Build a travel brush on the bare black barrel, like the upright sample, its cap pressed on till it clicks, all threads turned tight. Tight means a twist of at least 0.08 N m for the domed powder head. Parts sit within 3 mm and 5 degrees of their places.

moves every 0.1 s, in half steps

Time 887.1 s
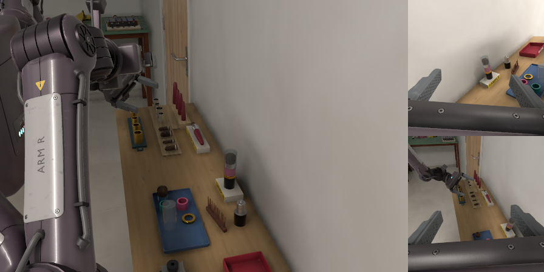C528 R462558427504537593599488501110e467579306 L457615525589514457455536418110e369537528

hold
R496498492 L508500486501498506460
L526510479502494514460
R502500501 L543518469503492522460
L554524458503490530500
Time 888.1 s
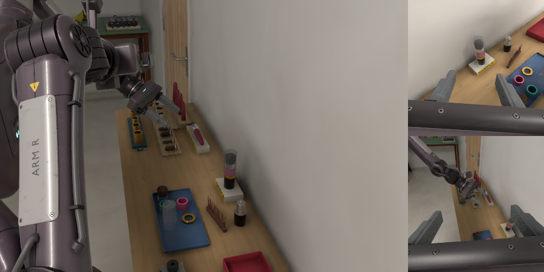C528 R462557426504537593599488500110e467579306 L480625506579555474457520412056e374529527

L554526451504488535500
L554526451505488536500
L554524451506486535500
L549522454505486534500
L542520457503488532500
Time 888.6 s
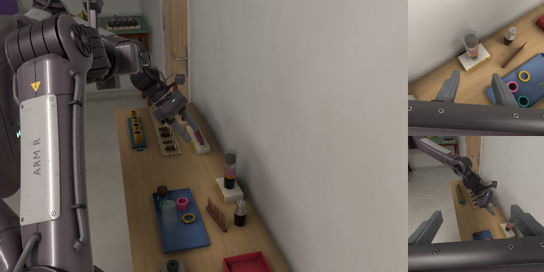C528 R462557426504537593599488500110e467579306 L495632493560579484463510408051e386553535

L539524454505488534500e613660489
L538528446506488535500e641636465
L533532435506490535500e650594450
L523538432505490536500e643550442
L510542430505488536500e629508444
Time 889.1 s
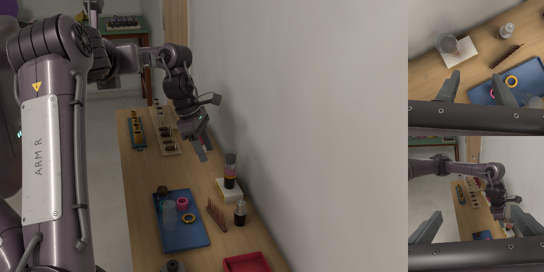C528 R462557426504537593599488500110e467579306 L505641477533594493471503404051e420583526

L495548426505488534500e613474449
L475554429504490531500e592468454
L456558432504490528500e571480455
L444562431504490525500e557490457
L440564433503492522500e553488455
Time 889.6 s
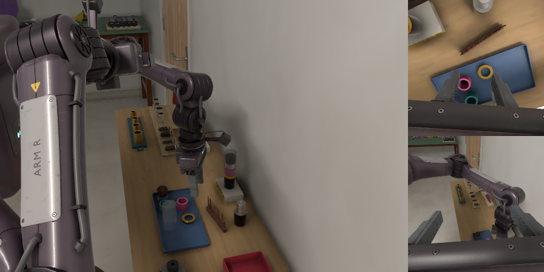C528 R462557426504537593599488500110e467579306 L496658458506600499481500402051e443578514

L453560450502494517500e541492461
L475554474501496508500e526494475
L488538489499498504500e514500485
Le505502494
L497500500
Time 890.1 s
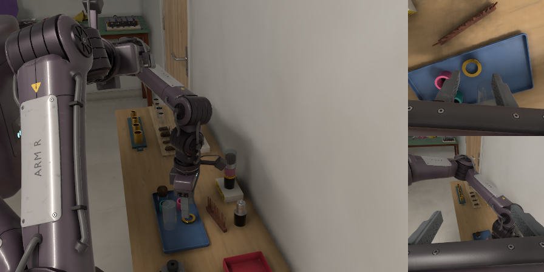C528 R462557426504537593599488501110e467579306 L491668453500600500483500401051e449576508

hold
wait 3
L497498500
hold
hold
L497500500
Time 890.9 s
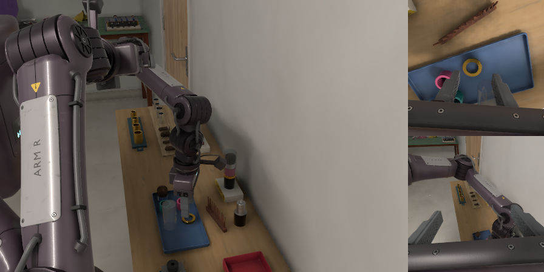C528 R462557426504537593599488500110e467579306 L491668453500600500483500401051e449576508

L501518506e505496496
L502538511e508496493
L501546508e507504490
L500542503e503516490
L497524500e500514493
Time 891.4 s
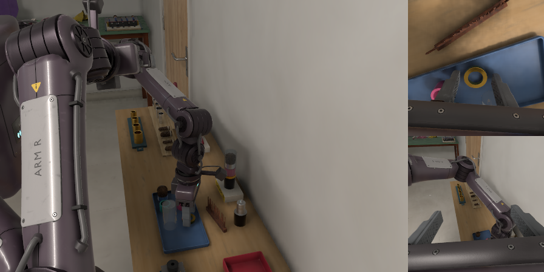C528 R462557426504537593599488500110e467579306 L492678455500600500483500401051e450577507

L497506500
hold
L497500500500500500482
hold
hold
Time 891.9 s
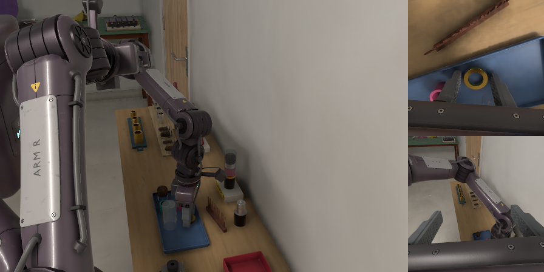C528 R462557426504537593599488501110e467579306 L492678455500600500483500401040e449578507

hold
hold
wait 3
L498472499
L500446500500502500500
L509436502500514500500
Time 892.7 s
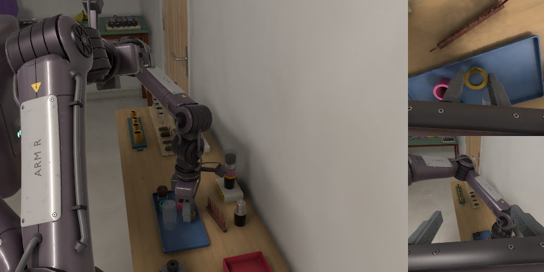C528 R462557426504537593599488501110e467579306 L492672454500600500482500402037e449576508

L518440503500526500500e514458498
L526456505500532500500e519452492
L531472506500534500500
L531482506500536500500
L528488506500536500500
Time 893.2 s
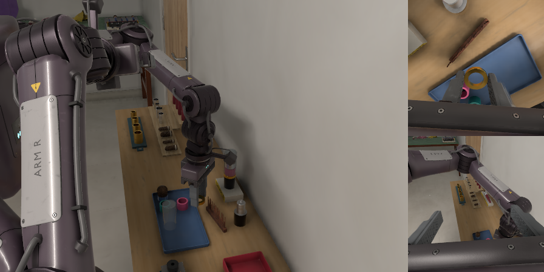C528 R462557426504537593599488500110e467579306 L499662456500600500454500411037e453566507

L528490506501536498500
L530488507501536498500
L528488506500536500500
L528490506500536500500
L531490506500536500500
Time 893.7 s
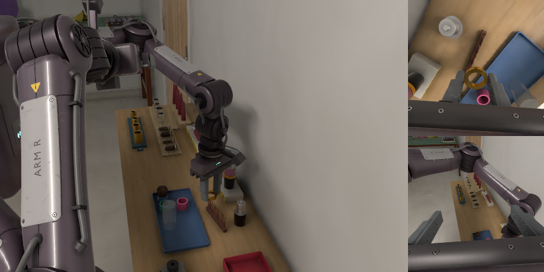C528 R462557426504537593599488500110e467579306 L508659458500600500427500432037e456563503

L529490504500536500500
L528490506500536500500
L528488506500536497500
L525490506498534499500
L522492507500530500500
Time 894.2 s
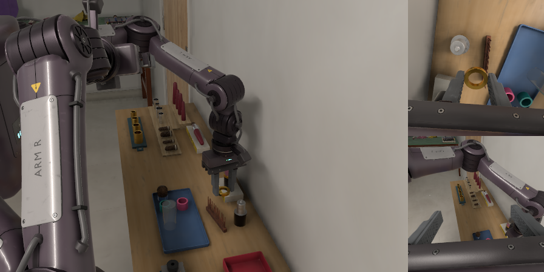C528 R462557426504537593599488500110e467579306 L516657459500600500408500461037e459560498

L518492503500522500500
L509494502500512500500
L502498501501506498500
hold
L497498500500500500500
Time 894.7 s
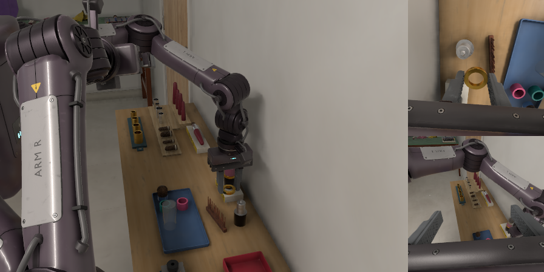C528 R462557426504537593599488500110e467579306 L519656460500600500404500472037e460559496

hold
hold
L511502488
L527506478
L532506471
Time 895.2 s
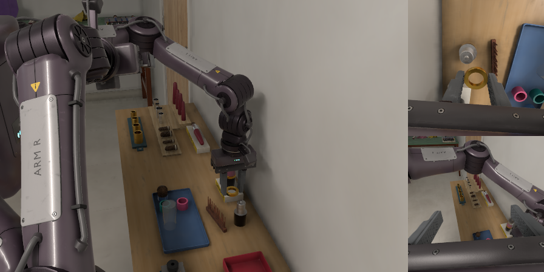C528 R462557426504537593599488500110e467579306 L521657458500600500404500472037e462560492

L530504473
L519504482
L509506492
L500510500
L497514500
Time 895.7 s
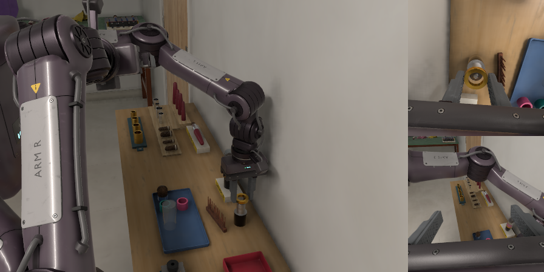C528 R462557425504537593599488500110e467579306 L527659453500600500404500472037e465562484

L498518503
L497524500
L497528500
L497530500
L497524500
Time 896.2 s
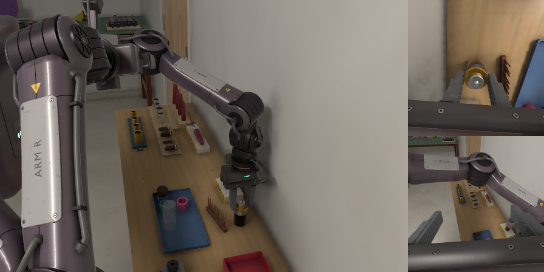C528 R462557426504537593599488500110e467579306 L528666453500600500404500472037e466566482

L496518502500500500512
L496508502
hold
L497498500
hold
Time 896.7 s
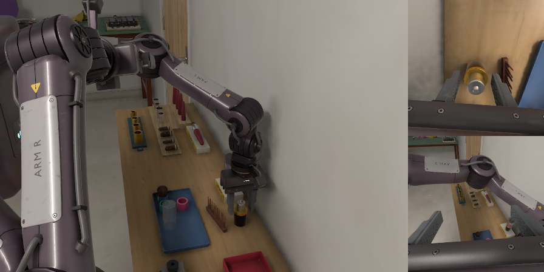C528 R462557426504537593599488500110e467579306 L528669453500600500404500472049e466568481

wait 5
L496498502
hold
L496498502
hold
hold
L496474499
L494450501
